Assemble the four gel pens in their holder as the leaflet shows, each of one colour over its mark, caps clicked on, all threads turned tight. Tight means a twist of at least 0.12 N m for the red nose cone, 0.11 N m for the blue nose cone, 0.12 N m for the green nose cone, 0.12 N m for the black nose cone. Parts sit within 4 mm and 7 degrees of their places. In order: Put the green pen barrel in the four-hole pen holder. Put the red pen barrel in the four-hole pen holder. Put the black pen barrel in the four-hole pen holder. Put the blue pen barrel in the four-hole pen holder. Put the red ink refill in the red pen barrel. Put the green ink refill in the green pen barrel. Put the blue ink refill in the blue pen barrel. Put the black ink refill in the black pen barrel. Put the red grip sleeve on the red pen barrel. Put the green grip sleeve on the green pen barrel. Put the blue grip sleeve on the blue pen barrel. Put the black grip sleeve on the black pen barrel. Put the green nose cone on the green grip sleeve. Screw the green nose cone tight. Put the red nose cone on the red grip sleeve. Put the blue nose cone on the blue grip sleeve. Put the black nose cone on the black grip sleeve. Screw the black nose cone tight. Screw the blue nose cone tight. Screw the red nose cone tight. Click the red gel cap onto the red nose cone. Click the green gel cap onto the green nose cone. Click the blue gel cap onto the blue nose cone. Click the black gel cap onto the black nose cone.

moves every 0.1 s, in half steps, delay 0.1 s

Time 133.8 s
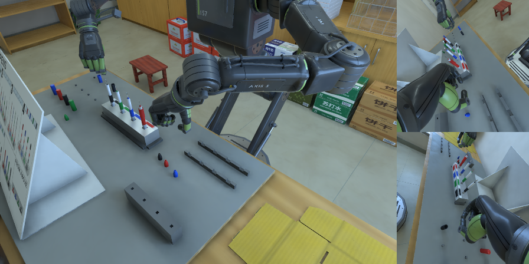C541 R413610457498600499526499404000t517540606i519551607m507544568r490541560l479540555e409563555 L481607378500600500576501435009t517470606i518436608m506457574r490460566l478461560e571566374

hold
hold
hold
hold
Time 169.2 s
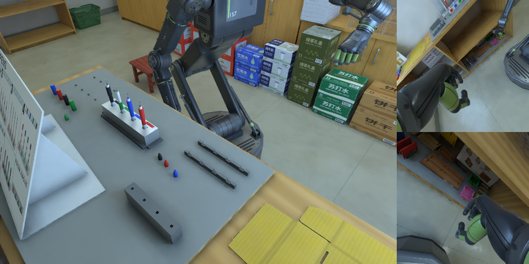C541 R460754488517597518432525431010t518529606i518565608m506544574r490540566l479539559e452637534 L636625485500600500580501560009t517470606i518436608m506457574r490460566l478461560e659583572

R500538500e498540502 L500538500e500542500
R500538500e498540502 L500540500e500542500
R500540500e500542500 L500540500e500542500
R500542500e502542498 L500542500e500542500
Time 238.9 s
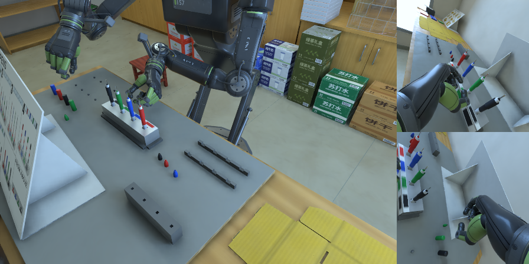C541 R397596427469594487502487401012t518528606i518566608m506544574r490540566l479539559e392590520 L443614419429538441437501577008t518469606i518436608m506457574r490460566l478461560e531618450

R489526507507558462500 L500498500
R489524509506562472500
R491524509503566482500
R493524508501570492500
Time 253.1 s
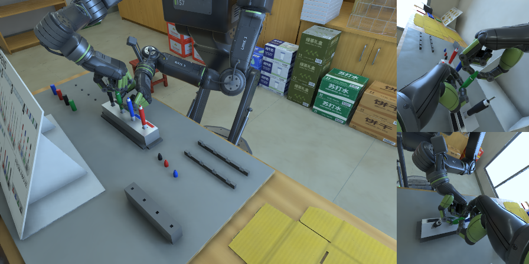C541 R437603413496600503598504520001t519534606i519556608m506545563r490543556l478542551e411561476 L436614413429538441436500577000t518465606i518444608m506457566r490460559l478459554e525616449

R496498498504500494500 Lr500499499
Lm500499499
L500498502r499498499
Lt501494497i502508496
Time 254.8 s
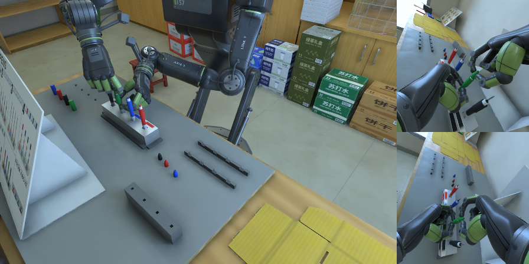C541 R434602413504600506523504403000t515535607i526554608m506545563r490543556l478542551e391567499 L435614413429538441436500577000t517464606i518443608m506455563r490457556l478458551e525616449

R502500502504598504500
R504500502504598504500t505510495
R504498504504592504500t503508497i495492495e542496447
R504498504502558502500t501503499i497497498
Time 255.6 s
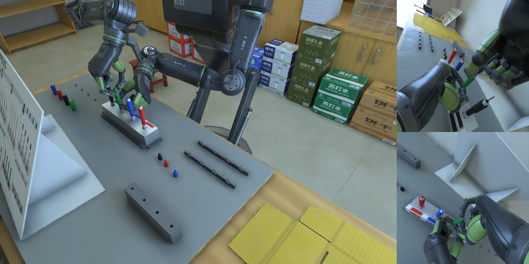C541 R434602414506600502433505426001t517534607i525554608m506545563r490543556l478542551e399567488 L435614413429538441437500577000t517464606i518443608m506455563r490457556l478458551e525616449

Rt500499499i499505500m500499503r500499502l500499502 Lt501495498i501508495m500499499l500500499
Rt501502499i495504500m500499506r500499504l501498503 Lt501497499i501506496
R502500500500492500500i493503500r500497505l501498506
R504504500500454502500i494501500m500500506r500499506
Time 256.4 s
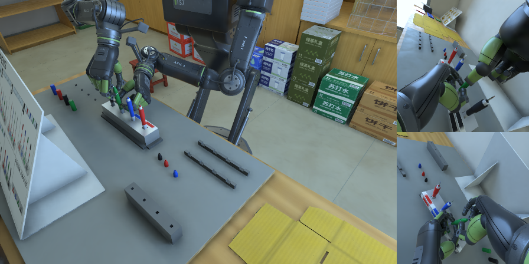C541 R435604413502600504479504402007t517531607i519563608m506544573r490541564l479540558e393567495 L435614413429538441436500577001t518465606i519444608m506454562r490457556l478458550e525616449

R502496498496406496500r500499501
R502496498496408496500t500501499 Li501507496
R504496498496408496500 Li501506497
R504496498496408496500
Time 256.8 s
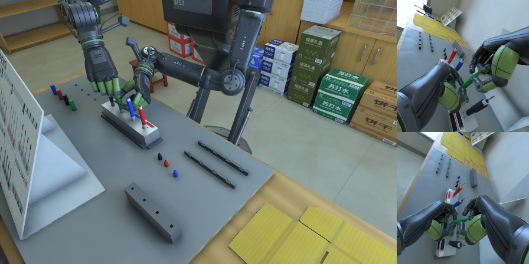C541 R435604413501600504549503413008t517530607i518563608m507544574r490540566l479540559e390564498 L435614413429539441436500577001t518465606i519444608m506454562r490457556l478458550e525616449

R504496500496404496500
R504498500498396496500i500496500m500500501 Lt500495498i501507496
R506498500498390496500i501495500
R506496502498390496500i501494499 Lt501495498
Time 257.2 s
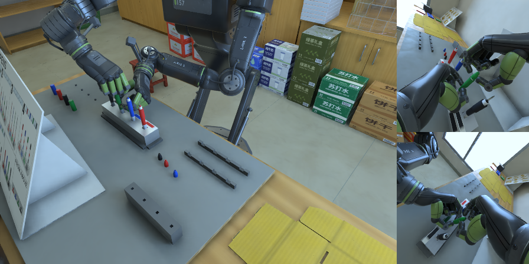C541 R435604413501600503594500466007t517531606i518562608m507544574r490540566l479540559e398565488 L435614413429538441436500577001t518465606i519444608m506454562r490457556l478458550e525616449

R506496504498424498500i501494499 Lt501496498i501506496
R504496502500468500500i500495500
Ri500498500
R498498504500502502500t500503499i500498498m500500499
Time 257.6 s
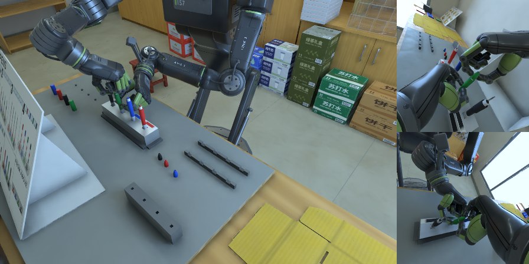C541 R436604413503600503598497520003t517531606i519555608m507544574r490540566l479540559e411561476 L435614413429538441437500577001t518465606i519444608m506454562r490457556l478458550e525616449

R498498502500532502500t501506498i501497497m500500497r500500497l500500497e466504527
R500500502502570504500t501504499
R498498504502592504500m500500497r500500497l501500497
R498498504502598502500t501504498i501495497m500500497r500500497l501501498
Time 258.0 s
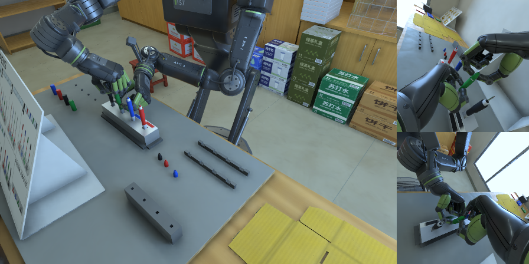C541 R436604412501600503600499496001t518534606i519555607m507544572r490540563l479540557e404562481 L435614413429538441437500577001t518465606i519444608m506454562r490457556l478458550e525616449

R500498502502600502500i501494497m500500497l501501498
R502500502502598502500t501505497m500500497r500500497l500500498
R502500502500596502500t501506496i501492496m500500497r500500497l500500498 Lt501495498i501507496
R502500502500592502500t501507496m500500497l500500498e482504529 Lt501493498i502508496
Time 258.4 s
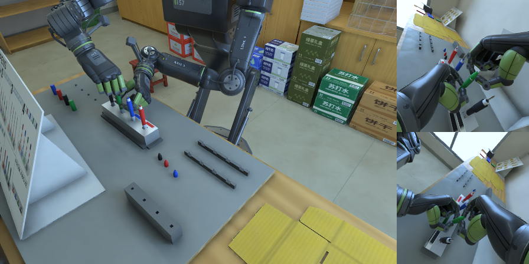C541 R435604413501600503573502431000t518534606i519555607m507544568r490540560l479540554e392565495 L435614413429538441436500577001t517465605i519444608m506454562r490457556l478458550e525616449

R504500502502590502500m500500497r500501498l500501498 Lt501492497i502510494
R504500502502592502500m500500497e506510494 Lt501491496i502511493
R504500502502594504500 Lt501490495i502513492
R504500502502596504500m500501498r499501499l500501499
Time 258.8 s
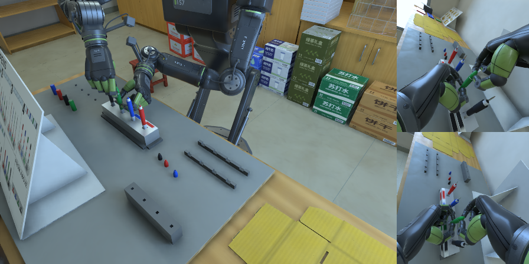C541 R434604413502600503514503401000t517534606i519555607m507544564r491541557l479541552e390565499 L435614413429538441436500577001t517464606i518443608m506454562r490457556l478458550e525616449

R504500502502598504500
R506500502502598506500e545492441
R506500500502578506500r500502499
R506500500502538504500
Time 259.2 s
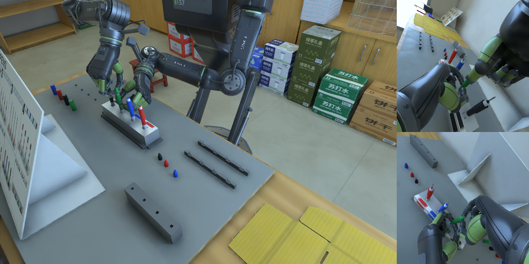C541 R434603414503600503446504416001t517534606i519555608m507545562r490541557l478542551e397566490 L435614413429539441436500577000t518464605i521444608m506454562r490457556l478458550e525616449

R504500500
R502500500500502500500
hold
hold
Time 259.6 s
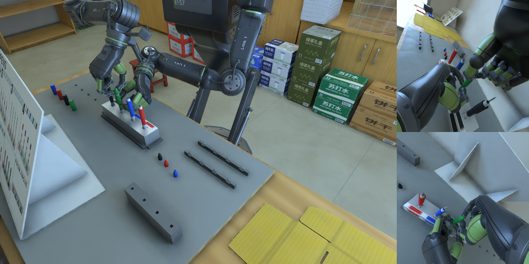C541 R434603414502600503433504426001t517535606i519555608m507545562r490543556l478542551e400565487 L435614412429539441436500577000t518464605i521444608m506454562r490457556l478458550e525616449

R502498502
hold
Lt501490496i500513491
hold
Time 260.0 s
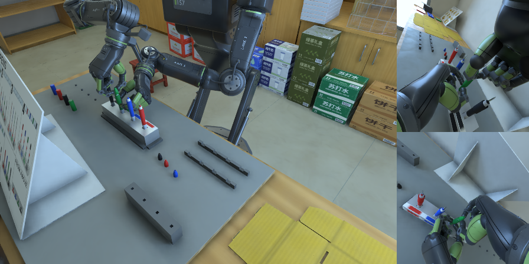C541 R434603414502600503433504426001t517535606i519555608m507545562r490543556l478542551e399565487 L435614412429539441436500577000t518464606i521444608m506454562r490457556l478458550e525616449

R502498502
hold
hold
R502498500
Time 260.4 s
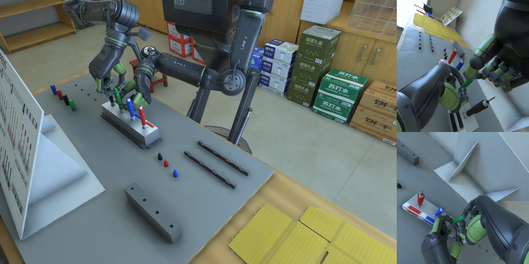C541 R434603414502600503433504426001t517535606i519555608m507545562r490543556l478542551e399565487 L435614412429538441436500577000t518464606i520444608m506454562r490457556l478458550e525616449

hold
R504498500t501503498i501496498
R506500498t500500499i500499500
R506500498t500498500i500502500
Rt500495501i499504500
Ri499504499
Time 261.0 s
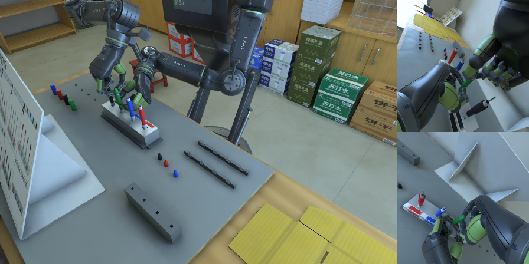C541 R434604414502600503433504426002t516534606i519556608m507545562r490543556l478542551e400565487 L435614412429538441436500577000t518464606i520444608m506454562r490457556l478458550e525616449

R502498500t501497500i500503500 Lt502491496i501511493
Rt501501500i500504500m500499504r500498504l500498502 Lt502495498i500507496
Rm500499506r500499503l500499503 Lt502496498i500506496
R500498502500474500500m500500506r500498507l501498506 Lt502495497
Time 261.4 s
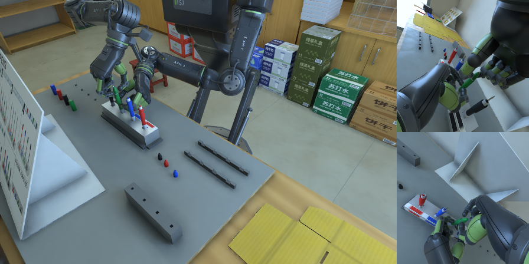C541 R435604413502600503433504426008t517529606i518560608m507545563r490543556l478542551e400565486 L435614413429538441436500577001t518465607i519444608m506454562r490457556l478458550e525616449

R500498500498430498500m499500506 Lt502493497i502508495
R500498500498400496500m499500505r500500504l500500503
R500498502496392496500m500499504r500500502l500500502e455494557 Lt502491496i502509494
R502496500496394494500m500500502r500500502e464480543 Li501510494
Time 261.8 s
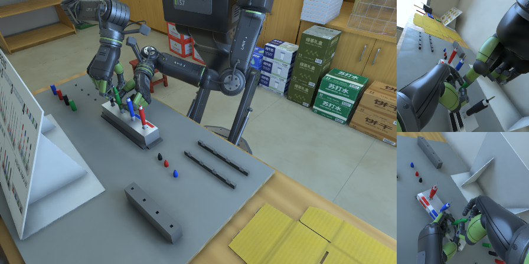C541 R435604413501600504470504405007t517531607i518563608m506544572r490541563l479540557e394565493 L435614413429539441437500577001t519465606i520444608m506454562r490457556l478458550e525616449

R502496498496402494500m500500501
R502496498496408496500 Lt502490495i502511493
R504496498496410496500t500501499 Lt502489494
R504496498496408494500 Li503512492
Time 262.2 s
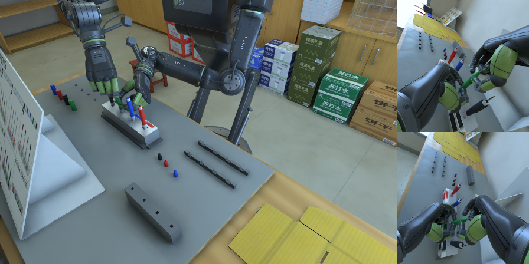C541 R435604413501600504541503409008t517531607i518563608m506544573r490541565l479540559e390563499 L435614413429538441436500577001t518465606i519444608m506454562r490457556l478458550e525616449

R504498500496406494500
R504498500496398496500
R504498500496392498500i500495500m500500501l500500501
R506496502496390498500t500499500
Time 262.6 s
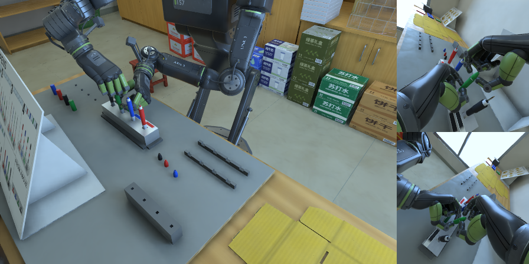C541 R435604413502600503590500457007t518531606i518563608m506544573r490541565l479540559e396565490 L435614413429538441436500577001t518465606i519444608m506454562r490457556l478458550e525616449

R506496504498404496500i500495500
R504496502500446498500i501495500
Ri501495500
Ri501495500
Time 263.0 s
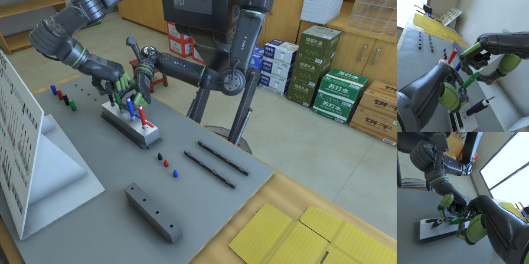C541 R436604413504600503598496517005t517531606i518558608m506543574r490541565l478539560e411561476 L435614413429538441436500577001t518465606i519444608m506454562r490457556l478458550e525616449

R498498504500514502500t500501500i500499499e483498511
R498498502502552504500t500504499i500497497m500500498r500500499l501500499
R496500502502584504500t501508497i501494495m500500497r500500497l501500497
R496498504502596504500t501509496i501492495m500500497
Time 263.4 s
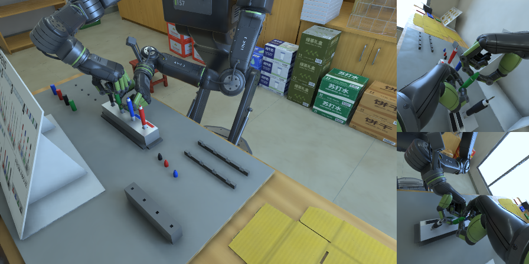C541 R436604413502600503600498504003t517532606i519555608m506544574r490541565l479539559e406561480 L435614413429538441437500577001t518465606i519444608m506454562r490457556l478458550e525616449

R498498504502598502500t501507497m500500497r500500497l500500497
R502498502502598502500t501508496i502490495m500500497r500500497l500500498e449498562
R502498502502598502500m500500497l500500498
R502500502500594502500m500500497r500500497l501501498e473496538
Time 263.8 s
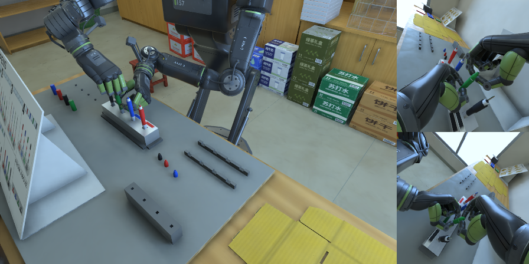C541 R435604413501600503579501438000t517534606i519555608m506544570r490541561l479540556e393564494 L435614413429538441436500577001t518465606i519444608m506454562r490457556l478458550e525616449

R502500502500590502500e490514519
R502500504502590504500m500500497r500501497l500501498
R502500502502592504500
R502500502502594504500m500500497l500500498
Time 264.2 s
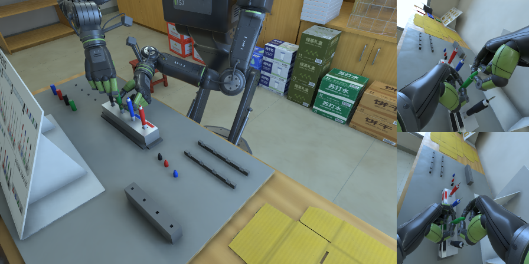C541 R434604413502600503523503403000t516534606i519555608m506544566r490541558l479541553e390564499 L435614413429538441436500577001t518465606i519444608m506454562r490457556l478458550e525616449

R504500502502598504500m500501498r499501499l500501498
R504500502502598504500e543496443
R504500502502592504500t502506497i501492496r500501499
R504500500502558504500t501502499i501497499r501500500l500499501
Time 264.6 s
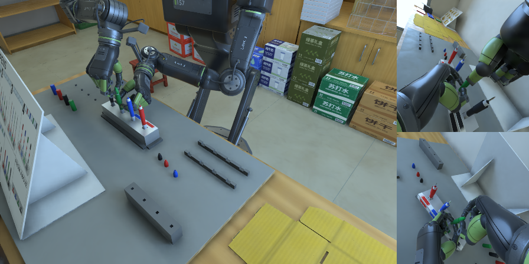C541 R434603413503600503454504411001t516534606i519555608m506545563r490542557l478542551e395564492 L435614412429538441436500577001t518465606i519444608m506454562r490457556l478458550e525616448

Rt500499500i500501500m500499501
R502500502502504502500t500496501i500503500r500499501
Rt500494500i499505499
hold
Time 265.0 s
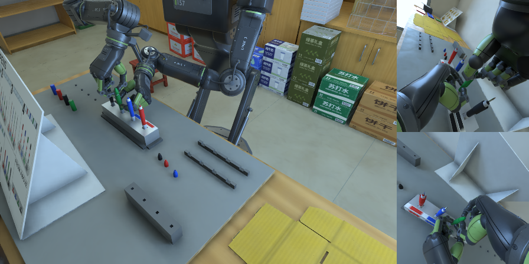C541 R435604413502600503433504426003t516533607i519557608m506544564r491542557l478541552e399564487 L435614412429538441436500577001t519465606i519444608m506454562r490457556l478458550e525616448

Rt501500500i500505500m500500502r500500502l501500501
Rt501503500i500503500m500500506r500498503l501499504
R500496502500492500500m500500506r500499506l500499503
R500498500498454498500m500500506e472488528
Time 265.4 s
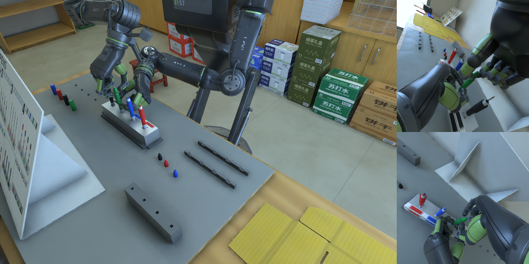C541 R435604413502600503433504426008t517530607i518562608m506544567r491541559l479540553e400564486 L435614413429538441436500577001t518465606i519444608m506454562r490457556l478458550e525616449

R500498500498412496500t501500500m500500504r500500502l500500502
R500498502496394496500m500500503r500500502
R500498502496392496500e462490549
R500498500496398496500r500500502l500500502
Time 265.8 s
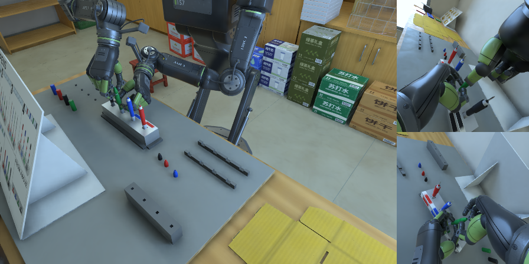C541 R435604413502600504479504402007t517531607i518563608m506543573r491540563l478540556e392563495 L435614413429538441436500577001t518465606i519444608m506454562r490457556l478458550e525616449

R502496498496408496500
R504498498496412496500l500500502
R504496498496412496500
R504496500496412496500
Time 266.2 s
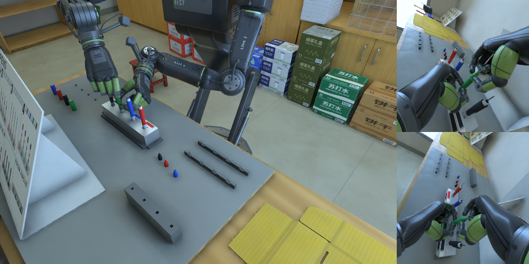C541 R435604413501600503547503412007t518531607i518563608m506543574r491540565l478540559e389562499 L435614413429538441436500577001t518465606i519444608m506454562r490457556l478458550e525616449

R504498500498406496500
R504498500498398496500t500502500i500499500
R504498502496392496500t500505500i500495500
R504498502496388496500e587470415
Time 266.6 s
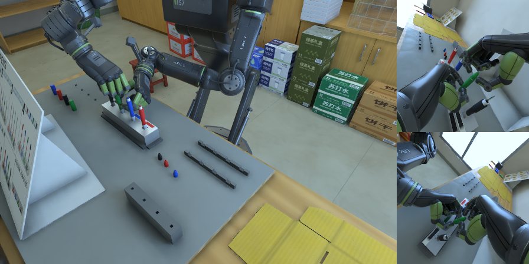C541 R435604413502600503593500463007t518531607i518563608m506543574r491540565l478540559e397564489 L435614413429538441436500577001t518465606i519444608m506454562r490457556l478458550e525616449

R506496502498416498500t500502500i501495500
R504496502498460500500t500497500i501495500
Rt500498499i500499500
Rt500503497i500497498 Lt500491496i502511493
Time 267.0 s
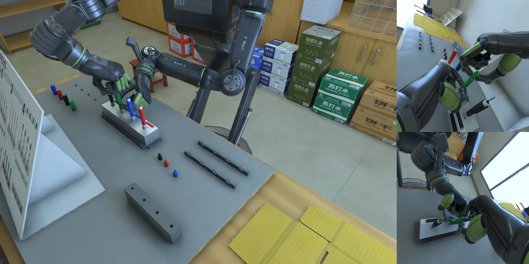C541 R436604413503600503598496520002t518533607i519557608m506543574r491540565l478540559e410559476 L435614412429538441437500577001t519465606i519444608m506454562r490457556l478458550e525616449

R500498502502526502500t500508496i501494496m500500497r500500498l501500498 Lt500490495i502512492
R500498500502564504500t501509496i502492495r500500497 Lt500491496i501511493
R498498502502590504500t500507497i501494497m500500497l501500497e424520570 Lt500493496i499509494
R498498502502596502500t501505498i501496498m500500497r500500497 Lt501491496i498510494
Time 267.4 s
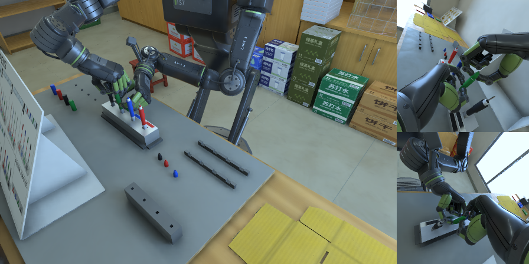C541 R436604413502600503600498499001t518534606i519556607m506543571r491540564l479540558e405561481 L435614413429538441437500577000t518465606i523445607m506454562r490457556l478458550e525616449

R500498502502596502500t501502499i500498499m500500497r500500497l500500498 Lt501489495i497511493
R502498502502594502500t501503498i500497498m500500497l500500498 Li500512492
R502498502502592502500t501505497i500496497m500500497r499500497l500500498
R502498502502590502500i501495497m500500497l500501498
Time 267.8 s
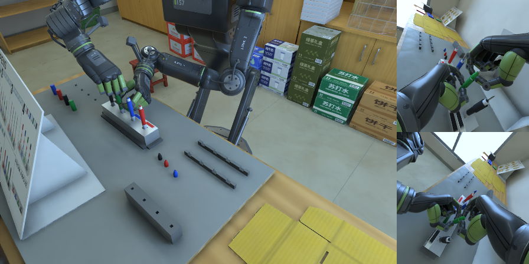C541 R435604413501600503575501434000t517534606i519556607m506544568r491540560l479540555e392563495 L435614413429538441436500577000t518465606i521444608m506454562r490457556l478458550e525616449

R502498502502588504500t501507496i501493496m500500497r500501498l500501498 L500498500
R502498502502588504500r500501498l500501498
R502498502502590504500m500501498l500501498
R502498500502594504500r500501499
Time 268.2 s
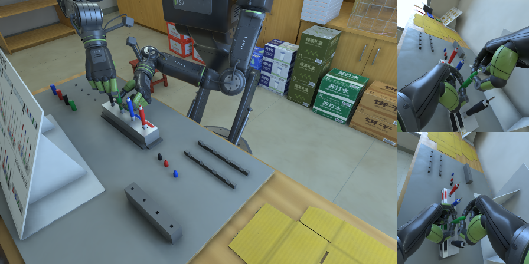C541 R435604413502600503520502402000t517535606i519556607m507544564r490540558l478541552e388560499 L435614413429538441436500577000t517465606i520444608m506454562r490457556l478458550e525616449

R502498500504596504500
R502498500504598506500
R502498502504590506500t502507497r499502499
R502498502502554504500
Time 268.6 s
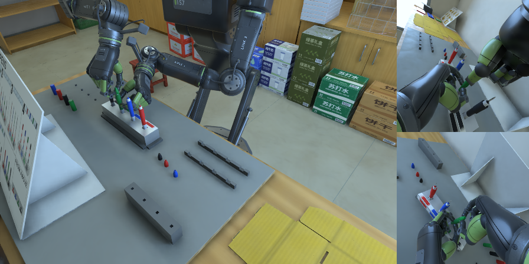C541 R435604413503600503453504412001t517535606i519556607m507545563r490541557l478542551e394560491 L435614412429538441436500577000t518464606i520444608m506454562r490457556l478458550e525616449

R502498500502520502500 Lt503489495
hold
hold
Rt502505497i501495497
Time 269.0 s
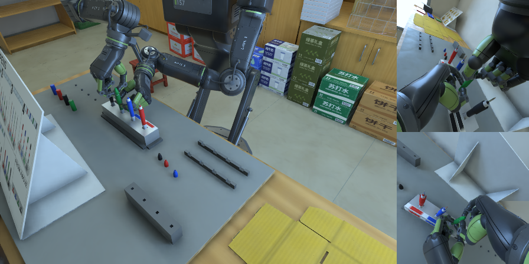C541 R435604413503600502433504426001t517535606i519556607m507545563r490543556l478542551e398561487 L435614412429538441436500577000t518464606i520444608m506454562r490457556l478458550e525616448

Rt500501499i500498499
Rt500499500i500501500
Rt500496500i500503500
Rt500496500i499504500
